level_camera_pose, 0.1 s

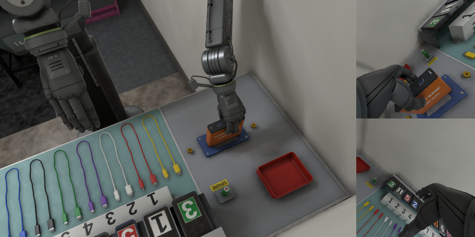R -200 395 280, 0 100 0, 39 0 -92, 81, tips 13 -10 103, 18 89 104, 3 90 105, -11 90 102, -24 88 86. L 101 674 384, 1 100 0, -40 0 92, 31, tips 13 -17 104, 20 -61 105, 6 -60 105, -8 -34 55, -18 -33 50. Base. Camera 774, -5 85 52, 100 6 0
R450599320500600500539500408081t500500500i500500500m500500500r500500500l500500500 L525669346501600500460500592031t500500500i500500500m500500500r500500500l500500500 B500500500

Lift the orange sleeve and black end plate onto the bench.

L525669346501600500460500592024t500497500i500505500m500505500
